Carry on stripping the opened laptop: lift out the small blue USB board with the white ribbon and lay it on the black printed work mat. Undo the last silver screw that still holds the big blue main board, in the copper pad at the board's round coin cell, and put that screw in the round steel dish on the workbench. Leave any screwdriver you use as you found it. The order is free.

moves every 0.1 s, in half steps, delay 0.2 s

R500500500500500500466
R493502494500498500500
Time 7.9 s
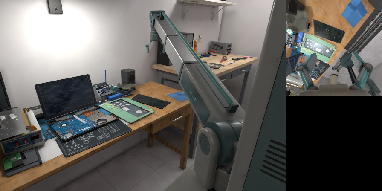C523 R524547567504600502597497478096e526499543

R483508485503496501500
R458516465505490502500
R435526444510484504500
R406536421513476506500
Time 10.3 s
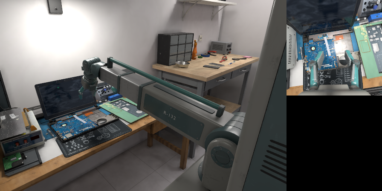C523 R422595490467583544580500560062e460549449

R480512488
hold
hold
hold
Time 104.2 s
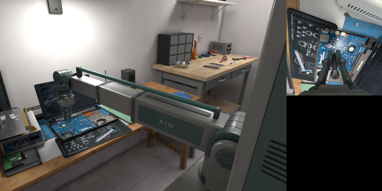C523 R403617465496600497421499562009e426562452

R498500505500640500500
R498500505500640500500
R500500504500634500500
R501500504500596500500
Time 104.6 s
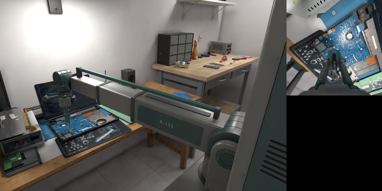C523 R402617466495600501488499599009e426562451

R501500502500554500500
hold
R499500498500506500500
hold
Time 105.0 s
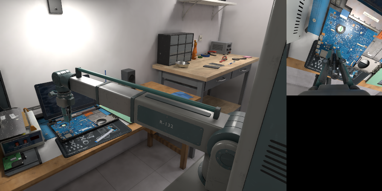C523 R403617466496600503538499593009e425562450

hold
R500500500
R500502500
R500504500
R500508500
R500508500
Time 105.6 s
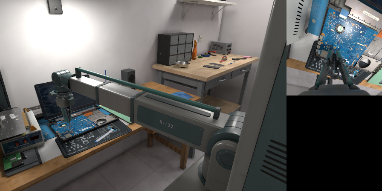C523 R402618466496600503539499592009e425562450

R500508500
hold
hold
R500508500
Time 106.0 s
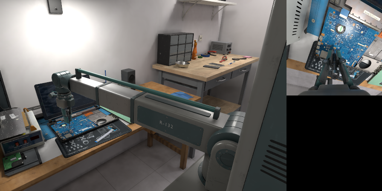C523 R402619466496600503539499592009e425563450

R498514501500494500500
R499514498500462500500
R499514498500424500500
R497516499500394500500
R498516501500380500500
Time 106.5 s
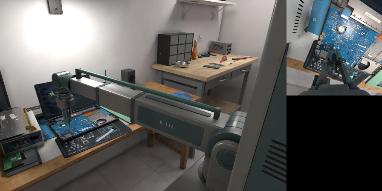C523 R402619466495600503530498595009e425563450

R499516503500376500500
R497516503500374500500
R495516504500374500500
R493516505503376501500
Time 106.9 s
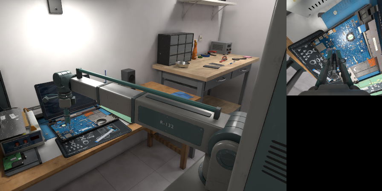C523 R402619465495600499467499594009e426563451

R493516505503390501500
R493516505501408504500
R493516503501420504500
R493516503501426504500
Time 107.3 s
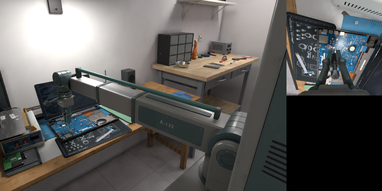C523 R403619465498600495416500554009e424563453

R493516503502428506500
R492516501502428506500
R492516501502428506500
R492516501502428506500
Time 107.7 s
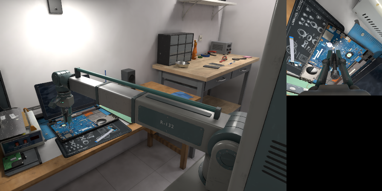C523 R403619465500600494401501517009e423563454

R492516501500428504500
R494516500500428504500
R493516498498428505500
R493516498498428505500
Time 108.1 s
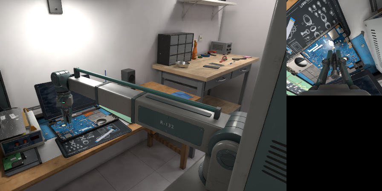C523 R403619465502600495403501478009e422563453

R493516498498430505500
R494516496498430505500
R494516496498428505500
R494516496498428505500
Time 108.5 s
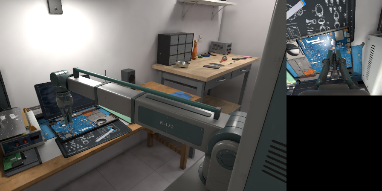C523 R404619465504600495418501443009e421563453

R494516496497428503500
R496516495495428504500
R496516495495428504500
R496516495495428504500
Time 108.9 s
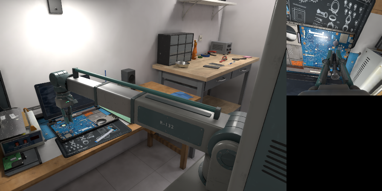C523 R404619465506600498446501416009e421563452

R498516494494428502500
R498516494494428502500
R498516494494428502500
R500516494494428502500
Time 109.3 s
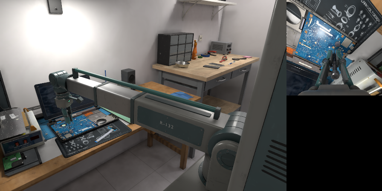C523 R404619465506600500482501402009e421563451

R500516494494428500500
R500516494494430500500
R500516494493430498500
R500514494493430498500
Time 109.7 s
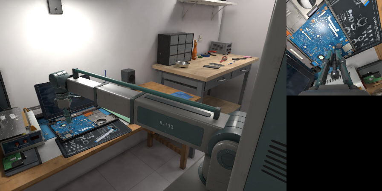C523 R404619465505600502522501402009e422563450

R502516495493428498500
R502516495495428498500
R502516495495428498500
R502516495495430498500
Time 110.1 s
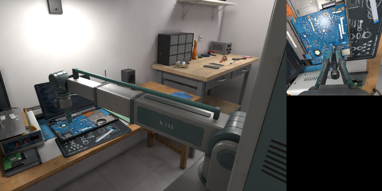C523 R404619466505600504557501418009e422563449

R503516497494430496500
R503516497494430496500
R505516496494430496500
R506516498494430496500
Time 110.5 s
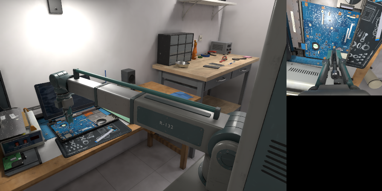C523 R404619466503600506584501446009e423563448

R506516498496430495500
R504516499496430495500
R504516499498430494500
R504516500498430494500
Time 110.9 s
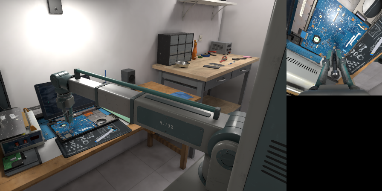C523 R404619466500600507598501482009e424563449

R504516500498430494500
R504516500498430494500
R505516502498430494500
R505516502500430494500
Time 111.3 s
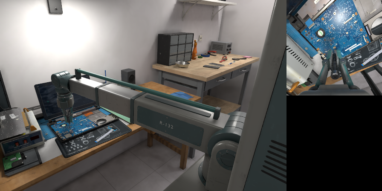C523 R404619467498600506598501521009e425563449

R503516503500430494500
R503516503500434494500
R505516502500452494500
hold
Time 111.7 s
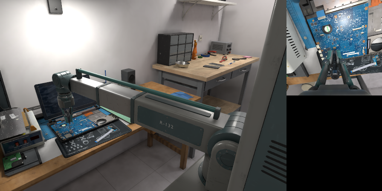C523 R403619467496600505582500557009e426563449

R506516504502490495500
hold
hold
hold
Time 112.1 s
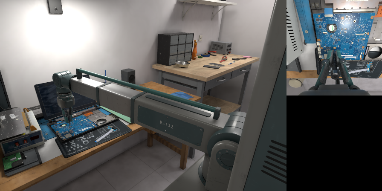C523 R403619467495600504572500569009e426563450

R503510501
R498502501
R497496499
R498492501501508497500
R501490502501544497500
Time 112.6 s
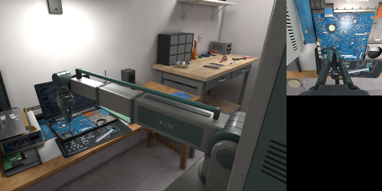C523 R403619466496600504572499569009e426563450

R503492501500586500500
R504496500500620500500
R504500500500634500500
R504500500500638500500
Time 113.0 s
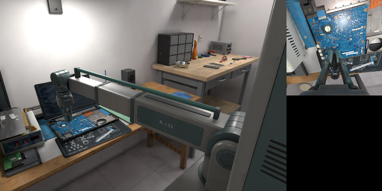C523 R403617467499600505588498547009e424562449

R504500500500638500500
R506500498500640500500
R506500498500640500500
R503500497500640500500
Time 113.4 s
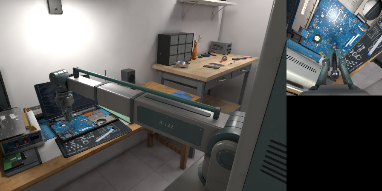C523 R404617467503600505596498473009e423562450

R503500497500640500500
R502500495500640500500
R502500495500640500500
R500500496500640500500
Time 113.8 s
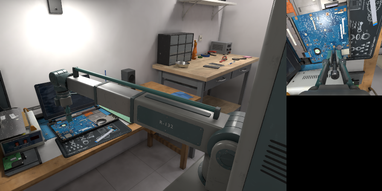C523 R404617466505600501549499413009e422562451

R498500494500640500500
R498500494500640500500
R498500494500640500500
R497500497498640501500
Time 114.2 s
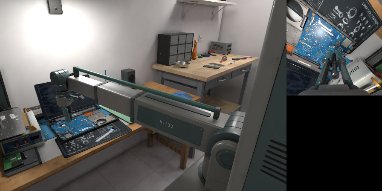C523 R404617465505600497473499404009e422562452

R497500497500640500500
R496500500500640500500
R496500500500640500500
R496500500500642500500
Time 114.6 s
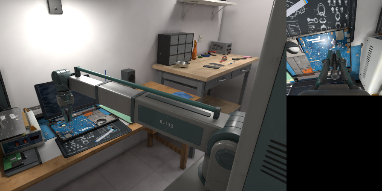C523 R404617465501600495413499451009e423562453

R496500501500642500500
R496500501500640500500
R496500501500640500500
R497500503500640500500
